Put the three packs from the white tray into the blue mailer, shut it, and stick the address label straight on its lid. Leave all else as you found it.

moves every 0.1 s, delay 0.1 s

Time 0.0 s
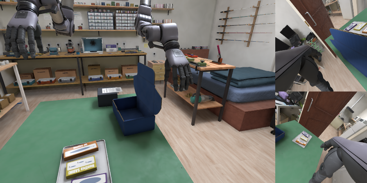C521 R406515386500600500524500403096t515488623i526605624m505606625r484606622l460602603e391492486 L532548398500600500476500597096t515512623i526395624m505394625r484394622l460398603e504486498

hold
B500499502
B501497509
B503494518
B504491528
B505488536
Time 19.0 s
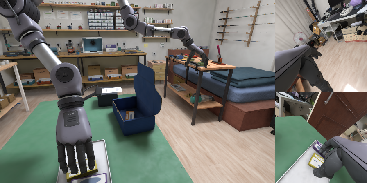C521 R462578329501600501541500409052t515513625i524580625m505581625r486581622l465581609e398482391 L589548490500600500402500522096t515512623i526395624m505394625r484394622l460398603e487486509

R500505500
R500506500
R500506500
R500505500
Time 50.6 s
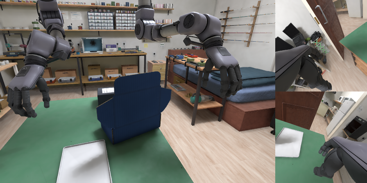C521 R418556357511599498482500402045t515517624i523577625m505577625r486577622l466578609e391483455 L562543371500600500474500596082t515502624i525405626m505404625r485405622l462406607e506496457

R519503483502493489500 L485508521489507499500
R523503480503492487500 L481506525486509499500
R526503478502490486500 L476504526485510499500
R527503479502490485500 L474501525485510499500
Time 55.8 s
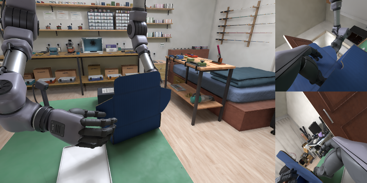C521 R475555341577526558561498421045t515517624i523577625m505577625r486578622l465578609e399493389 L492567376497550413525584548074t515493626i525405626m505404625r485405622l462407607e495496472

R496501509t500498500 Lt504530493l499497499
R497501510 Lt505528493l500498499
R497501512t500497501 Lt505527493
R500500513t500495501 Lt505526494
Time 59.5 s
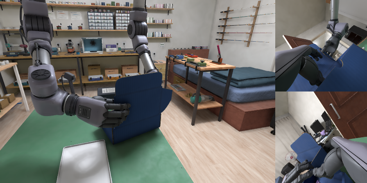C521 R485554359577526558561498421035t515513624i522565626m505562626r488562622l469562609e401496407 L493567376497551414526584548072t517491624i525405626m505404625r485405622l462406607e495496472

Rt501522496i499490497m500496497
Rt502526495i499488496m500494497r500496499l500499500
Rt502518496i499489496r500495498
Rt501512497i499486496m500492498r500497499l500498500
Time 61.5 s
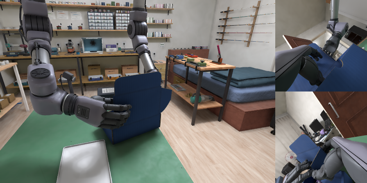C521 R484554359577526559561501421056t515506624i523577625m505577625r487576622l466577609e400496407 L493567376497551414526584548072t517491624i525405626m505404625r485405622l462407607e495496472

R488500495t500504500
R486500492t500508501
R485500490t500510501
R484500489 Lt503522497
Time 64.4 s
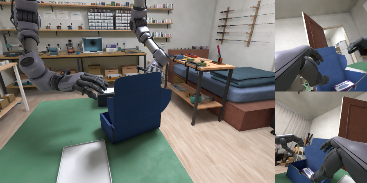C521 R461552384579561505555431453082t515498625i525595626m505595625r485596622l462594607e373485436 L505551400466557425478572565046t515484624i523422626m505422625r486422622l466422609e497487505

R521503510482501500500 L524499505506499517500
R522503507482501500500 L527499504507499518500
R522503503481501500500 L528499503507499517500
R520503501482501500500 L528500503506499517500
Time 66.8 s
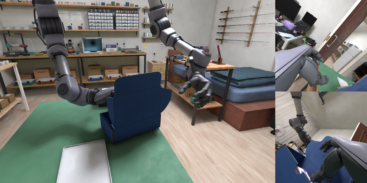C521 R491565378579553471554416493082t515498625i525595626m505595625r485596622l462594607e404495425 L542551375422526443442501581046t515484624i523423626m505423625r486422622l465422609e527492476

R497511500 L477510487500513500500
R498508500t500493499 L480508495500510499500
R499506501t500488498 L484505502500507499500
Rt499484498 L488503507499504499500
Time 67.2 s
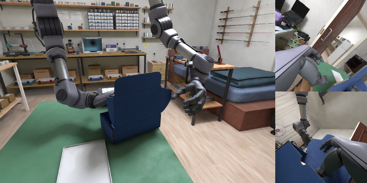C521 R490567378579553470554416493070t515510625i525595626m505595625r485596622l462594607e405496421 L533555371414526456455501589046t515484624i523423626m505423625r486422622l465422609e527493464

Rt500480497 L492500507
Rt500478497 L497500506499500499500
Rt500476497
Rt500474496
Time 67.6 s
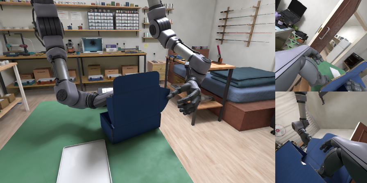C521 R490567378579553471554416493071t515509625i525595626m505595625r485596622l462594607e405496421 L530555374413526458457503590046t515483624i523423626m505423625r486422622l465422609e525493465

Rt500473495
Rt500471494
Rt500470494 L499500502
R499507501t500470493 L498500504
Rt500469492 L496500506t499501500
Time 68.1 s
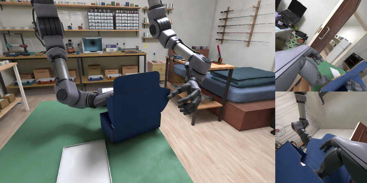C521 R490567378579553470554416493073t515507625i525595626m505595625r485596622l462594607e405496421 L530555374413526458457503590046t515483624i523423626m505423625r486422622l465422609e525493466

L496500507
Rt501470493 L495500508
Rt501472494 L494500509
Rt502474494 L492500508
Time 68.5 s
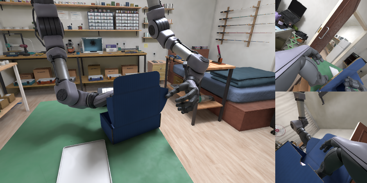C521 R490567377579553470553416493073t515508625i525595626m505595625r485596622l462594607e405496421 L529555376413526458457503590045t515482624i523423626m505423625r486422622l465422609e524494469

Rt502476495 L491501508t501504501
Rt503478495 L489501507
Rt503479496 L486501506t501506501
L483500503t500508501
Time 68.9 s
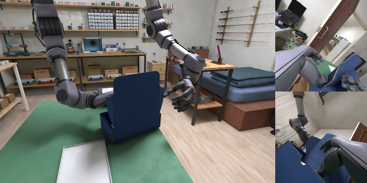C521 R490567377579553470554416493072t516508624i525595626m505595625r485596622l462595607e405496421 L526555379413526458457503590042t515479624i523423626m505423625r486422622l465422609e521494473

Rl500499500 L480500501t500509500
L478500497t501509500
Rl501498501 L477499494t501507500
L478498491
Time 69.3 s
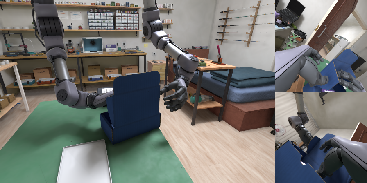C521 R490567377579553470554416493072t516508624i525595626m505595625r485596622l462594607e405496421 L518555379413526458457503590048t514485624i523423626m505423625r486422622l465422609e515495475

L479497490
Rl500501500 L483498492t501500500
L486498495t501498500
L492499497t501497500
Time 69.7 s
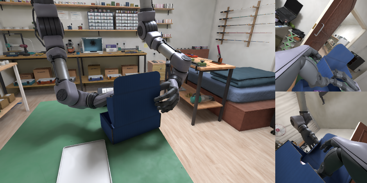C521 R490568377579554470554416493072t517509624i525595626m505595625r485596622l462593608e405496421 L510554376413526458457503590052t515489624i523423626m505423625r486422622l465422609e509496474

Lt501496500
Lt501496500
Lt500495500
hold
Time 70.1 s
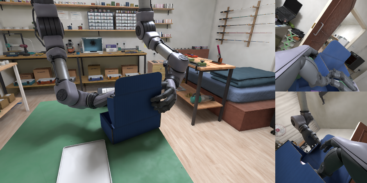C521 R490568377579554470554416493072t517509624i525595626m505595625r485596622l462593608e405496421 L508554375413526458457503590050t516487624i523423626m505423625r486422622l465422609e507496473

Lt500496500
Lt500496500
L502500500t499500500i500504500m500504500r500504500l501503500
L504500498500501500500i499506500m500505500r500505500l501505500
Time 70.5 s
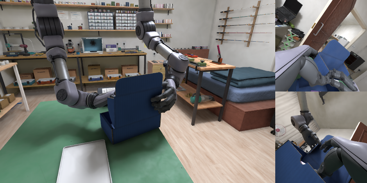C521 R490568377579554470554416493072t517509624i525595626m505595625r485596622l462593608e405496421 L508554375413526458457503590047t516485625i523423626m505423625r486422622l465422609e507496473

L505500498i499506500m500505500r500505500l501505500
Li499506500m500505500r500505500l501505500
Lt499499500i499506500m500505500r500505500l501505500
Li500502500m500505500r500505500l501505500
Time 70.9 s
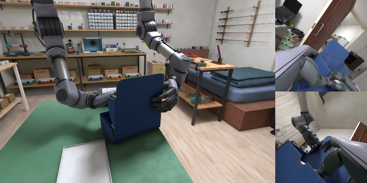C521 R490568377579554470554416493072t517509624i525595626m505595625r485596622l462593608e405496421 L509554374413526459458503591044t516488625i523428626m505428625r487428622l467428609e508496472

Lm500505500r500505500l501505500
Lt499498500i500500499m500505500r500505500l501505500
Lt500494500i500505499m500501500r501506500l501505500
Lt500484498i499509498m500502499
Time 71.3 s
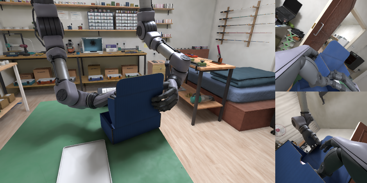C521 R490568377579554470554416493072t517509624i525595626m505595625r485596622l462593608e405496421 L509554374413526459458503591043t516489625i523430626m505433626r488434622l468434609e508496472

Lt501475496i499512497m500504498
Lt501473495i499513497m500505498r500504499
Lt500474495i499515497m500508498
Lt500481495i499515496m500507498l501503500
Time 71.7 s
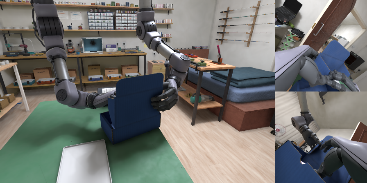C521 R490568377579554470554416493072t517509624i525595626m505595625r485596622l462593608e405496421 L509554374413526458458503591028t516479624i522435625m505436625r488438622l469438609e508496472

Lt500494498i499513496m500505499r500502500l501505500
Rt501479496 Lt500496499i499511496m500503500l501505500
hold
Rl500502499 Lt500492498i499511497m500505500r500502499l501504500
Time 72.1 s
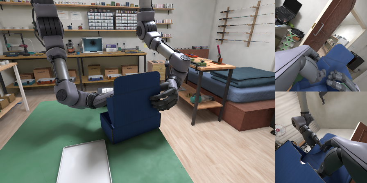C521 R490568377579554470554416493072t517509624i525595626m505595625r485596622l462593608e405496421 L509554374413526459458503591006t516465621i521444623m505443623r488441621l469441609e508496472

Lt500491498i499512497m500505500l501505500
Rt500479497 Lt500490498i499513496m500506499l501505500
Rl499503499 L501501501501500501500t500495499i500506498m500502499l500501500
Rl499504498 L501501500503500502500t500500499i500499499m500499499r500499501l499497500
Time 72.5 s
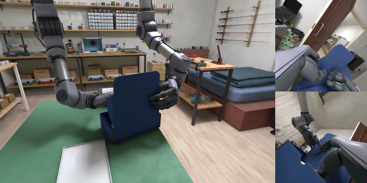C521 R490568377579553470554416493072t517508623i525595626m505595625r485596622l462592608e405496420 L509554374413526459458503591004t515465622i521446624m505446624r488443620l471447610e508496472

L501501499504500502500i500498499m500498499r500498501l499495500
L501501500503500501500t500500499i500498499m500498499
Rl500501499 L501500500502500501500t500501500m500498500r500498500l499497500
L500500502i500499500m500498500r500498500
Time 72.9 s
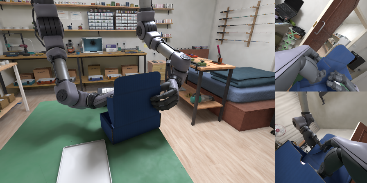C521 R490568377579553470554416493072t516508623i525595626m505595625r485596622l462593608e405496420 L510554373412526460458498591008t515467622i521444624m505444623r488442621l470443609e508496472

L500500503499500500500t500504500i501495500m500495500r499494500l499495500
L500500504t500511501i501486501m500487501r499490500l498491500
L499500503499500499500t500517502i502481501m500484502r499490500l497485500
L499500503499500499500t499521501i502483501m500484501r499488501l497487501
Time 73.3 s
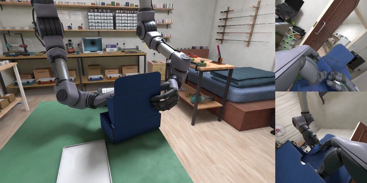C521 R490568377579553470554416493072t516508623i525595626m505595625r485596622l463591608e405496421 L510554374412525460458498591020t516473622i522437624m505438624r488436621l469438609e508496472

L500500503t500522500i501488501m500487501r499487501l497488500
L502500505499500500500t500520498i501492500m500489500r499487500l498488500
L506500506t500514498l498491499
L511500508t500499501i500497500
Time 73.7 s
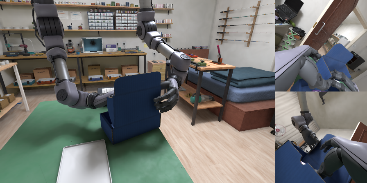C521 R490568377579554470554416493072t516508623i525595626m505595625r485596622l463591608e405496421 L510554375412526459458500591065t515499623i524419625m505419625r486420622l465421610e508496474

L515500509t500490502
L517501510t500488502r500499500
L518499508t500489501
L518496504502501500500t499491500
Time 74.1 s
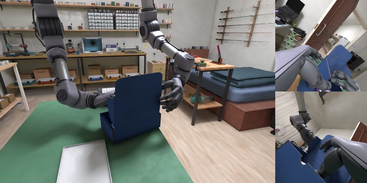C521 R490568377579553470554416493072t516508623i525595626m505595625r485596622l463591608e405496421 L516554379412526459458500591067t516497624i524416625m505415625r486416621l464416609e513495476

Rt502479497 L518488495505501501500
L516478483509501503500t499494500
L512471474511502505500t500496500
L508468468512502505500
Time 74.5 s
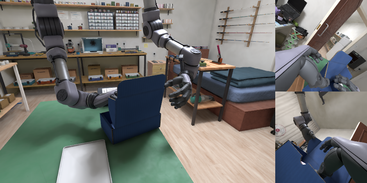C521 R490568377579553470554416493072t516508623i525595626m505595625r485596622l463591608e405496421 L523549377411527462459492591060t514490624i524416625m505415625r486415621l464416609e517495476

L497470468511502504500t501500500
L482476473508501502500t500502500
L472483480504501502500t500503500
L469490491
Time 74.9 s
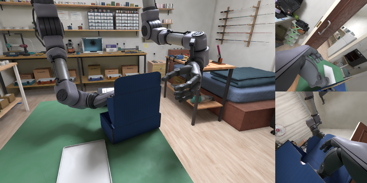C521 R490568377579554470554416493072t517508623i525595626m505595625r485596622l463591608e405496421 L522536364409527469462476589058t515488624i524416625m505415625r486415621l464416609e513496467

L473496502500500500500
L480499510
Rl499502499 L486501514
Rt501479497 L489503516
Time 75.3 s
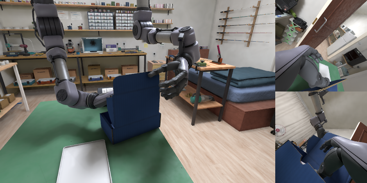C521 R490568377579553470554416493072t517508623i525595626m505595625r485596622l463591608e405496421 L512534363409527469463475589060t515490624i524416625m505415625r486415621l464416609e502496467

L490505515
L491507514t500504500
Rl499506498 L491510513t499506500
Rl498507497 L492513512t498508500
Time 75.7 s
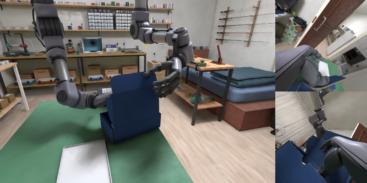C521 R490568378580552469553415494072t515508623i525595626m505595625r485596622l463590609e405496420 L507535369409527470463475589055t517485624i524416625m505415625r486415621l464416609e499496472

Rt503479498l499506498 L493514510t496509500
Rl499507497 L494515509t495510500
Rl498508497 L495515507t494510499
Rt504478497 L497513505t494511499
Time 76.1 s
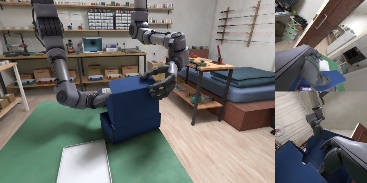C521 R490568378580552469553415494071t515509623i525595626m505595625r485596622l463591608e405496420 L505539373408526469463475589056t518487624i524416625m505415625r486415621l464416609e498496474

L498509503t493510499
Rl498507496
Lt493505500
Rl498507497 Lt494503500
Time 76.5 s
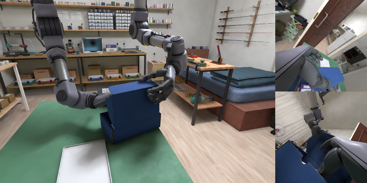C521 R490568378579553470554416493071t516510624i525595626m505595625r485596622l462593607e405496420 L504542373408526469463474589064t516494624i524416625m505415625r486415621l464416609e498496474

Lt494502500
Rl498507496 Lt495501499
Rl499506497 Lt495501499
Rt504478497l499505498 Lt496500499
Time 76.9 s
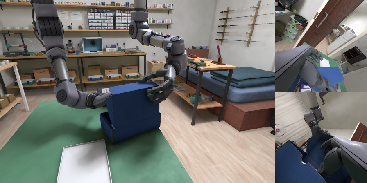C521 R490568378579553470554416493071t516509624i525595626m505595625r485596622l462595606e405496421 L504542373408526469463474589064t514494624i524416625m505415625r486415621l464416609e498496474

Lt496500500
Lt496500500
Rt503478497 Lt497500500l500501500
Rl500502499 L501499501t500496500i500504500m500504500r500504500l501504500
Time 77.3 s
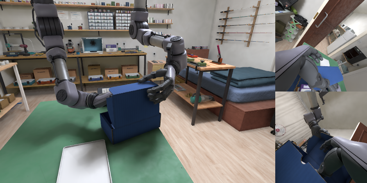C521 R490568378579553470554416493071t517509624i525595626m505595625r485596622l461597606e405496421 L504543373408526469463474589062t514493624i524416625m505415625r486415621l464416609e497496474

Rl500501499 L501495500t501492500i500505500m500505500r500505500l501506500
R500506501 L503491497t501495500i500505500m500505500r500505500l501505500
Rl500499500 L504487493500499500500t500495500i500505500m500505500r500505500l501504500
L507486490t499495500i500505500m500505500r500505500
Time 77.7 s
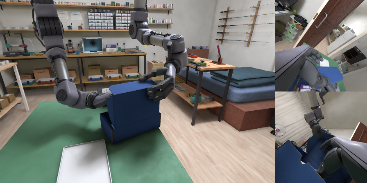C521 R490568377579553470554416493071t517509624i525595626m505595625r485596622l462596606e405496421 L504540373408526470463474589054t516488624i523420625m505420625r486420621l465421609e497496475

L508488488r500503500
Rt501478497 L512490490t499496500l500501500
R500507503l500501500 L516494495t500494500i500504500m500502500
L522497503t501486498i499507499m500504499
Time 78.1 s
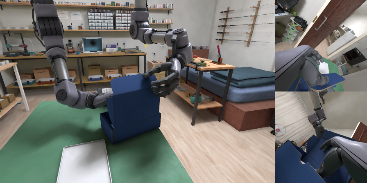C521 R490568377579554470554416493071t518509624i525595626m505595625r485596622l462594607e405496421 L508535368409526469462474589044t515484624i523425625m505425625r487424622l466423609e499496471

Rt500478497 L526500511t500499500i500499500m500500501
L527503516t499504500m500498500
L526506517498500499500t499507501
L521512515496499498500m500499500
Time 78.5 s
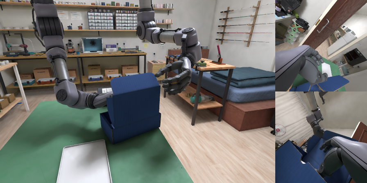C521 R490568377579554471554416493070t517510623i525595626m505595625r485596622l462594607e405496421 L518535372409526469462474589038t515479624i523426625m505426625r487424622l466424609e510496475

L514518513494499498500
L507524511492499497500
L504528509490498496500
L501529508489498496500
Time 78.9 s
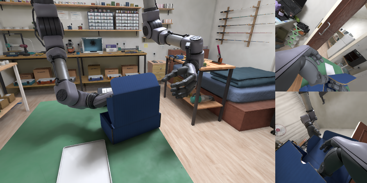C521 R490568377579554471554416493070t517510623i525595626m505595625r485596622l462594607e405496421 L525542377410527466461484590042t515482625i523425625m505425625r487424622l466424609e517494478

L499527508490499496500
L497521506492499496500
L494516505494499497500
Rt500477497 L490509503
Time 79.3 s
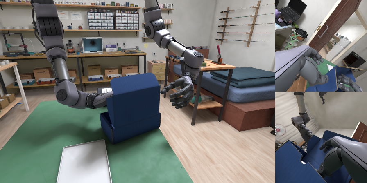C521 R490568377579554470554416493070t517510623i525595626m505595625r485596622l462594607e405496421 L525553380412526460458499591042t515482625i523425625m505425625r487424622l466424609e520494475

L486503500
L484500498
L482499495
L481498493
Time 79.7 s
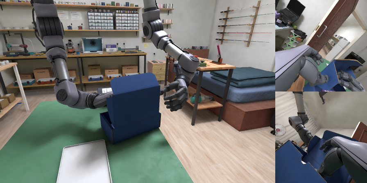C521 R490568377579554471554416493070t517510623i525595626m505595625r485596622l462594607e405496421 L519555380413526458458502590042t515482625i523425625m505425625r487424622l466424609e516495475

L481498492
Rt501477497 L483497492
L486498493t501500500
L492499496
